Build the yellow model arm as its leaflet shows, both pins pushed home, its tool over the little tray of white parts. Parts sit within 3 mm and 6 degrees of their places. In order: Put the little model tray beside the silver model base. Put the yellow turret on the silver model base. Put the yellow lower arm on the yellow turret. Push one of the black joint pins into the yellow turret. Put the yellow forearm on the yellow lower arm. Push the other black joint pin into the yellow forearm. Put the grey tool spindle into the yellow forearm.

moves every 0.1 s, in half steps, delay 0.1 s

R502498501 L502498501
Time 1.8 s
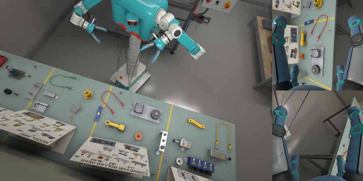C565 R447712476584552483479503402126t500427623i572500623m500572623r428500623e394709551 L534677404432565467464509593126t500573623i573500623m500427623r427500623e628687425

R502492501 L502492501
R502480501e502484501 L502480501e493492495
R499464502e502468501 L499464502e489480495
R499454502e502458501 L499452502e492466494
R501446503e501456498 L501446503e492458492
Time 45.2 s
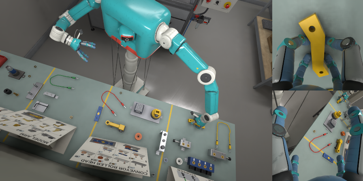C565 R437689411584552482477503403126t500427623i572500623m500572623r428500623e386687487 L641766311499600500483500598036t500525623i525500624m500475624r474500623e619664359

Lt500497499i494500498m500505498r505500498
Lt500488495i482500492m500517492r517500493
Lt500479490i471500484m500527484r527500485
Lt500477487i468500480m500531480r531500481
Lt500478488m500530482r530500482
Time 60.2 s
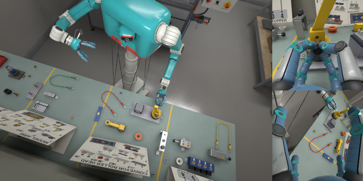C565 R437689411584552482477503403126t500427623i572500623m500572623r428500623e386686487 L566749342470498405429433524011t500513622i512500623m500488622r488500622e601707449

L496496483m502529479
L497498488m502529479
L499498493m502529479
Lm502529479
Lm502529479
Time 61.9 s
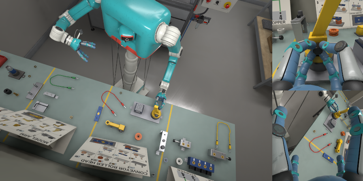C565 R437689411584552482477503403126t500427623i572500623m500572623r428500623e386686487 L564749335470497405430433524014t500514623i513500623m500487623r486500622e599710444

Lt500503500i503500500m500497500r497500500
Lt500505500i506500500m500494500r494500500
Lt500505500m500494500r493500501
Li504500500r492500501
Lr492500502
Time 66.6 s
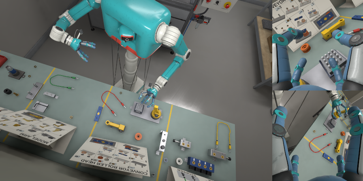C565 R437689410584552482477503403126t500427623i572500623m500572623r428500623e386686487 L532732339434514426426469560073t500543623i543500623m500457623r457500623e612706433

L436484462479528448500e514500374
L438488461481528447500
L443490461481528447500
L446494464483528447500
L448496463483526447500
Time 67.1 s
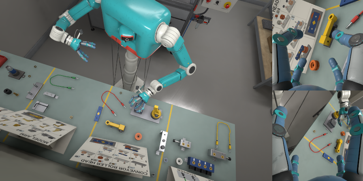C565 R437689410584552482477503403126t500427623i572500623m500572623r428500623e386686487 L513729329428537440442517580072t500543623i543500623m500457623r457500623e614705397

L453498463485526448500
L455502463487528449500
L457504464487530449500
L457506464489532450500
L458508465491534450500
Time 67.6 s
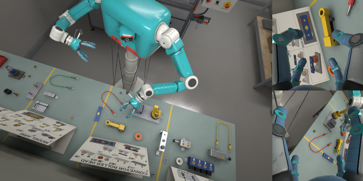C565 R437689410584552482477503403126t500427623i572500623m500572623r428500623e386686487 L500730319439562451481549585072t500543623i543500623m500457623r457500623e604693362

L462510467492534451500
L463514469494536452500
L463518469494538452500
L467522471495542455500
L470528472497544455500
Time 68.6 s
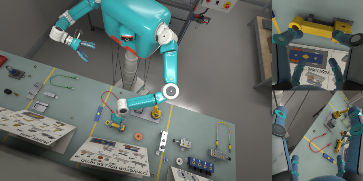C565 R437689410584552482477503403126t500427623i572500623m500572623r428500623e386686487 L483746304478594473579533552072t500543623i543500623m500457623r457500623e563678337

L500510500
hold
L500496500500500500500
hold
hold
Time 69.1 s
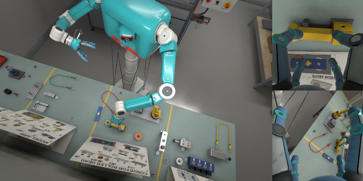C565 R437689410584552482477503403126t500427623i572500623m500572623r428500623e386686487 L483749303482595475585528544072t500543623i543500623m500457623r457500623e559679338

L499502502509502495500t500495500i495500500m500505500r505500500
L497508503515502489500
L495516502522500483500t500495500i495500500m500505500r505500500
L496520500527502481500t500495500i495500500m500505500r505500500
L495516502525502482500t500495500i494500500m500505500r505500500
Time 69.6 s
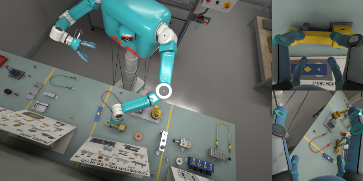C565 R437689410584552482477503403126t500427623i572500623m500572623r428500623e386686487 L482752303489598485587517546064t500538623i539500623m500461623r461500623e553679338

L497516503519500486500t500495500i494500500m500505500r505500500
L499524502510500491500t500495500i494500500m500505500r505500500
L501528503503500497500t500495500i494500500m500506500r505500500
L501518503t500495500i494500500m500506500r505500500
Lt500495500i494500500m500506500r505500500
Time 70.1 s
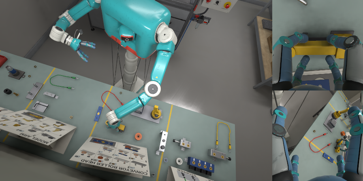C565 R437689410584552482477503403126t500427623i572500623m500572623r428500623e386686487 L481759304499600501589500546049t500530623i531500624m500468623r468500623e539680342

Lt500495500i494500500m500506500r505500500
Lt500495500i494500500m500506500r505500500
Lt500495500i494500500m500506500r505500500
Lt500495500i494500500m500506500r505500500
Lt500499500i499500499m500501499r505500500
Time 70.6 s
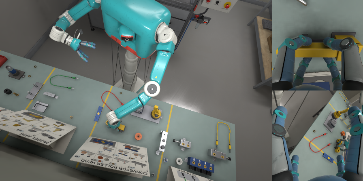C565 R437689410584552482477503403126t500427623i572500623m500572623r428500623e386686487 L481760304499600500589501546034t500523623i523500624m500476624r475500623e538681342

Lt500495497i491500496m500509496r507500497
Lt500486493i479500489m500521489r519500490
Lt500479488i469500481m500531482r529500483
L502492501t500478488i469500480m500531481r529500482
L502474501i470500481m500530482
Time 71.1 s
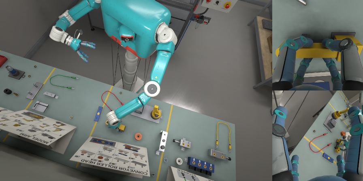C565 R437689410584552482477503403126t500427623i572500623m500572623r428500623e386686487 L482760304499600500589501547029t500520622i520500623m500478622r478500622e538681342

L504454502t500480489
L517440505
L537432511498498499500e566466472
L559430520499496497500
L573430529499498497500
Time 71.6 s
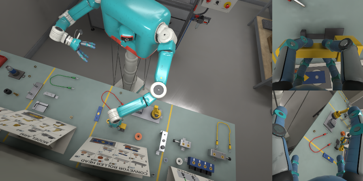C565 R437689410584552482477503403126t500427623i572500623m500572623r428500623e386686487 L486748304499600499588501547028t500520622i520500622m500479622r478500622e548676337

L580432532499498497500
L579432534498498499500
L578434535
L580436536500498500500
L579436538501498498500
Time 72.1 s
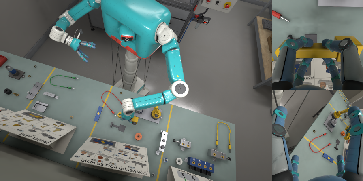C565 R437689410584552482477503403126t500427623i572500623m500572623r428500623e386686487 L506730313501600497587500549028t500520622i520500622m500479622r478500622e575665334

L579436538499498497500
L579438540
L578440542500498500500
L572448539
L563458535
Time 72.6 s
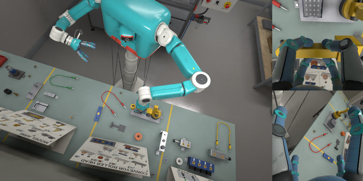C565 R437689410584552482477503403126t500427623i572500623m500572623r428500623e386686487 L528714323502600496586500550028t500520622i520500622m500479622r478500622e597649340

L542480524
L523498512500498500500
L509504504
hold
hold
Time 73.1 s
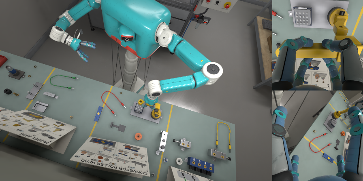C565 R437689410584552482477503403126t500427623i572500623m500572623r428500623e386686487 L538710329502600496586500551028t500520622i520500622m500479622r478500622e606640346

hold
L503500512503504499500
L508506523505506498500
L507512520504504500500
L504514510
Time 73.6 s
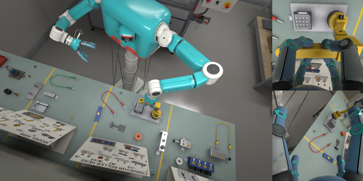C565 R437689410584552482477503403126t500427623i572500623m500572623r428500623e386686487 L539711332503600499587498549028t500520622i520500622m500479622r478500622e607640347

L503516503
L500514500
L500506500
hold
L502500501
hold
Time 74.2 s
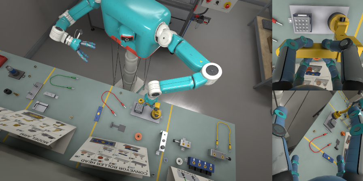C565 R437689411584552482477503403126t500427623i572500623m500572623r428500623e386686487 L539715332502600499587498549028t500520622i520500623m500479622r479500622e607642346

hold
L502490501
L502480501
L500476500
L499478502
L499484502
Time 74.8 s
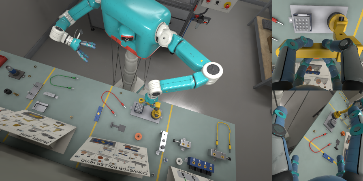C565 R437689410584552482477503403126t500427623i572500623m500572623r428500623e386686487 L539712332502600499587498549028t500520622i520500623m500479622r479500622e607640347

hold
hold
hold
L504502502501502503500
L504506500503502503500
L504510500503502503500
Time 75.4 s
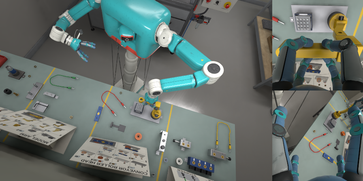C565 R437689410584552482477503403126t500427623i572500623m500572623r428500623e386686487 L539711332501600500588499548028t500520622i520500623m500479622r479500622e607639347

L504512502
L502512501
L502512501
hold
Li470499481m501530482r529499483
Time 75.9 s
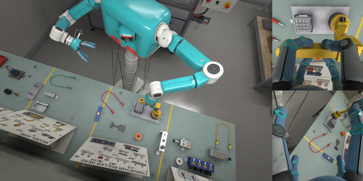C565 R437689410584552482477503403126t500427623i572500623m500572623r428500623e386686487 L540714332500600501588500547028t500520622i520500622m500479622r479500622e608640347

Li470499481m501530482r529499483
Li470499481m501530482r529499483
L501504503i470499481m501530482r529499483
L501516503i470499481m501530482r529499483
L501528503i470499481m501530482r529499483
L504538502t500481490i470499481m501531481r529499483e495514496
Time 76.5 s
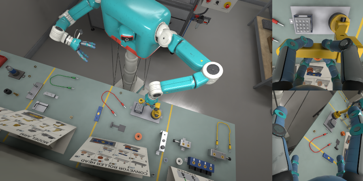C565 R437689411584552482477503403126t500427623i572500623m500572623r428500623e386686487 L539715332500600501588500547028t500519621i520500623m500478623r479500622e607641347

L506540500t500482491i470499481m501532480r529499483
L506530500i471499482m501532481r528499484
L508520501
hold
hold
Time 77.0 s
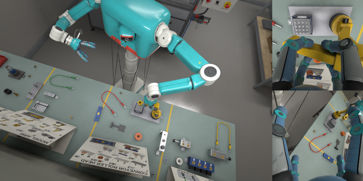C565 R437689411584551482477503403126t500427623i572500623m500572623r428500623e386687487 L539720332501600500588499547028t500518621i519500623m500477624r479500620e606644346

L506500500501500503500
L504486502
L504484502501500509500
L506484502501500513500t500481490i471500481m500531480
L506482500501502518500
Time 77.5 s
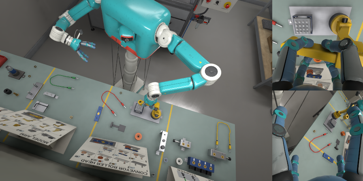C565 R437689410584552482477503403126t500427623i572500623m500572623r428500623e386687487 L539718332500600500588500548028t500519622i519500623m500478624r478500621e607642347

L504484500502502520500
L504486502503500523500
L506486502503500523500
L506486502502502520500
L506486502502502520500
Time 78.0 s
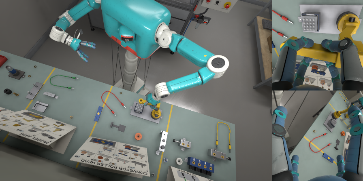C565 R437689410584552482477503403126t500427623i572500623m500572623r428500623e386687487 L540715332481598503587515547028t500519622i519500623m500478624r478500621e613632353

L506488500502500520500
L506488500503500519500
L506488502503500519500
L504488502502500516500
L504492500501500509500
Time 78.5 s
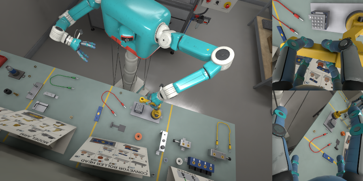C565 R437689410584552482477503403126t500427623i572500623m500572623r428500623e386687487 L541712333464593505583530547028t500519622i519500623m500478624r478500621e615624359

Lt500480488i471501481m500531481r528501484
hold
hold
L499500502502502494500
L497502503502502490500
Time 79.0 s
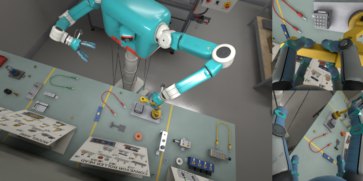C565 R437689410584552482477503403126t500427623i572500623m500572623r428500623e386687487 L541711332460591505581533548028t500519622i519500623m500478624r478500621e615622360

L496504500501502487500
L497504501501502487500
L499504502503500488500i471501481r529501483
L499502502503500488500i471501481r529501483
Li471501481m500530481r529501483
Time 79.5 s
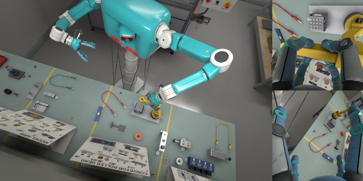C565 R437689410584552482477503403126t500427623i572500623m500572623r428500623e386687487 L540713333470595508585523547028t500519622i519500623m500478624r478500621e614627356

Li471501481r529501483
Li471501481r529501483
Li471501481r529501483
L501498503i471501481r529501483
L501504503i471502482r529502484
L500508504499502502500i471502482r529502484
L501510503i471502482m500530482r529502484
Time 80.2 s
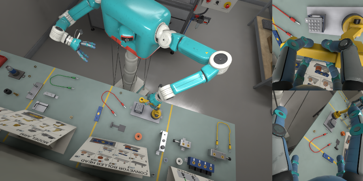C565 R437689410584552482477503403126t500427623i572500623m500572623r428500623e386687487 L540714333473596508586520547028t500519622i519500623m500478624r478500621e614629355

L501510503i471502482r529502483
L499506502i471502482r529502483
Li471502482r529502483
Li471502482r529502483
Li471502482r529502483
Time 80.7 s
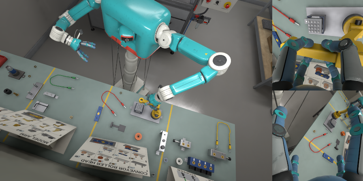C565 R437689410584552482477503403126t500427623i572500623m500572623r428500623e386687487 L540716333472596508586521546028t500519622i519500623m500478624r478500621e614631355

L502500501i471502482r529502483
L502510501i471502482r529502483
L500522500i471502482r529502483
L500528500i471502482r529502483
L502526501i472502482r529502483
L501514503499500497500i472502482r529502483
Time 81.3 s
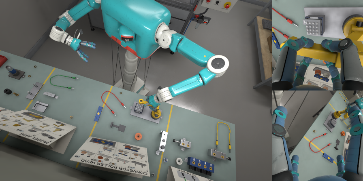C565 R437689410584552482477503403126t500427623i572500623m500572623r428500623e386687487 L540722333472596509586521546028t500519622i519500623m500478624r479500621e613634353

Lt500479488i472502482r529502483
L501498503500500500500i472502482r529502483
L502498501i472502482r529502482
Li472502482r529502482
Lt500484491i478502488m500523488r523502488
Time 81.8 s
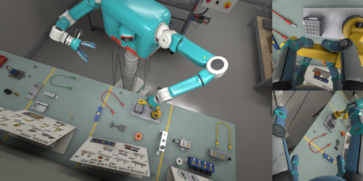C565 R437689411584552482477503403126t500427623i572500623m500572623r428500623e386687487 L540723333473596508586520546028t500519622i519500623m500478624r478500621e613635353

Lt500494498i492501497m500509497r508501497
L502496501t500501500i501500500m500499500r499500500
Lt500502500i502500500m500498500r498500500
L500496500t500503500i503500500m500497500r497500500
Lt500504500i504500500m500496500r497500500
L502494501t500512501i513500500m500489499r489500501
L502482501t500513500i513500499m500489498r487500501
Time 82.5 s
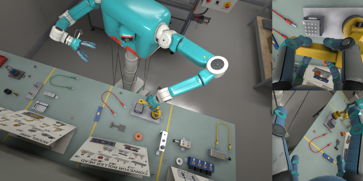C565 R437689410584552482477503403126t500427623i572500623m500572623r428500623e386687487 L540722333473596508586520546038t500524622i524500623m500473624r474500622e613635353

L502470501500498500500t500508500i509500500m500494499r492500501
L504464500501494498500t500502500i503500500r498500501
L507462494499486497500
L512462477500468496500r502500500
L516466457499450493500m500501500
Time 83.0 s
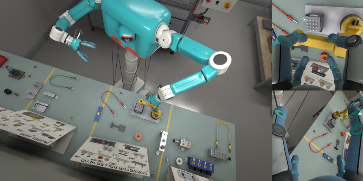C565 R437689410584552482477503403126t500427623i572500623m500572623r428500623e386687487 L541714332474596506583519553055t500534623i534500623m500466623r465500623e614630355

L524476434499438491500
L532488418499436493500
L537498407496436494500
L541506404495436496500
L542514407494436498500
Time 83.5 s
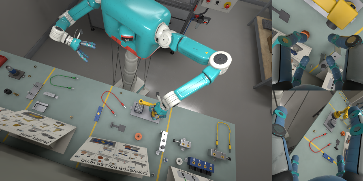C565 R437689410584552482477503403126t500427623i572500623m500572623r428500623e386687487 L549711310482598491541516590054t500534623i534500623m500466623r466500623e613629355

L543522409493436497500
L543530414490436498500
L546536417489436500500
L544544427489438500500
L537550438487442499500
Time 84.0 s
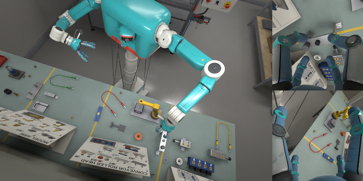C565 R437689410584552482477503403126t500427623i572500623m500572623r428500623e386687487 L561719285493597477482522596054t500534623i534500623m500466623r466500623e610640350

L526548459489456500500
L513540479491472501500
L505522493
hold
L502498501498500499500
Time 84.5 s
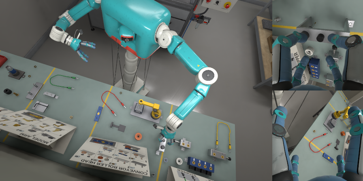C565 R437689410584552482477503403126t500427623i572500623m500572623r428500623e386687487 L566730277501595469456528585054t500533623i534500623m500466623r466500623e607650346

hold
L499498502500500500500
L499498502502500501500t500497500i496500500m500503500r504500500
L501504498510498502500t500496500i495500500m500504500
L502510494519498501500t500496500m500504500r505500500
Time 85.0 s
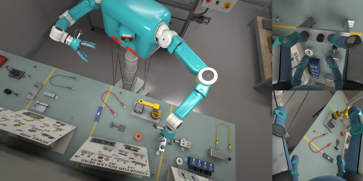C565 R437689411584552482477503403126t500427623i572500623m500572623r428500623e386687487 L566730277501595470456527585051t500532623i532500623m500468623r468500623e607650346

L502516490530498502500t500496500i495500500m500504500r504500500
L500522489534498501500t500496500i495500500m500504500r504500500
L499522491530498502500t500496500i495500500m500504500r504500500
L500520496523498503500t500496500i495500500m500504500r504500500
L503524499513498501500t500496500i495500500m500504500r504500500
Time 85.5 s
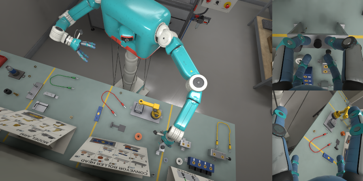C565 R437689410584552482477503403126t500427623i572500623m500572623r428500623e386687487 L566736275499600496454503589039t500526623i525500623m500473623r474500623e596659341

L502530501504500500500t500496500i495500500m500504500r504500500
L502520501t500496500i495500500m500504500r504500500
L502506501500500500500t500496500i495500500m500504500r505500500
Lt500496500i495500500m500504500r505500500
Lt500496500i495500500m500504500r505500500
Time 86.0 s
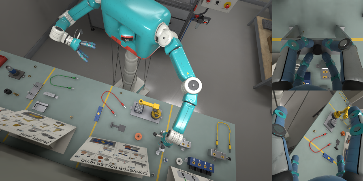C565 R437689410584552482477503403126t500427623i572500623m500572623r428500623e386687487 L566741275499600500453499588028t500520623i518500623m500479623r480500623e591664339

Lt500496500i495500500m500504500r505500500
Lt500496500i495500500m500504500r505500500
Lt500496500i495500500m500504500r505500500
Lt500496500i497500500m500504500r503500500
Lt500496500i500500499m500505500r500500499
Lt500500499i497500499m500501500r503500499
L501496503t500492495i485500492m500512493r515500492
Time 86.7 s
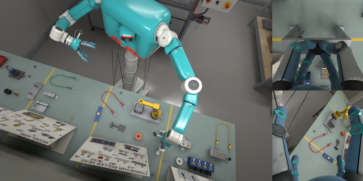C565 R437689411584552482477503403126t500427623i572500623m500572623r428500623e386687487 L566741275499600500453499588015t500513623i513500624m500485624r485500624e591664339

L501478503t500484490i474500483m500523485r526500484e505480498
L502456501t500480486i468500476m500529478r531500477
L502446501497500501500t500481487i469500477m500528480r530500478
L501450503495500502500
L509462504486502507500t500482488
